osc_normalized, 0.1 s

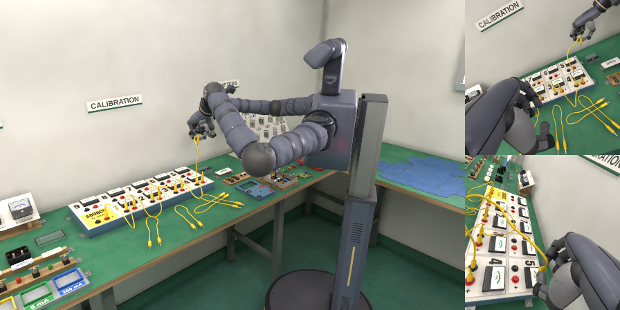R 671 -102 217, 6 24 -97, 83 53 18, 1, tips 18 34 107, 19 56 109, 6 44 63, -10 42 56, -22 42 51. L 471 242 370, -8 -20 -98, -92 38 0, 14, tips 17 -27 107, 17 -67 107, 6 -43 74, -10 -40 66, -21 -39 60. Base. Camera -9 1333 776, 30 -88 -37, -95 -32 0

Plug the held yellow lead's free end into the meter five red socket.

[0.008, -0.004, -0.116, 0.023, 0.064, -0.086, 1.00, 0.000, 0.000, 0.000, 0.000, 0.000, 0.000, 0.000, 0.000, 0.000, 0.000, 0.000, 0.000, 0.000, 0.000, 0.000, 0.000, 0.000, 0.000, 0.000, 0.000, 0.000, 0.73, 0.000, 0.000, 0.000, 0.000, 0.000, 0.000, 0.000, 0.000, 0.000, 0.000, 0.000, 0.000, 0.000, 0.000, 0.000, 0.000, 0.000, 0.000]
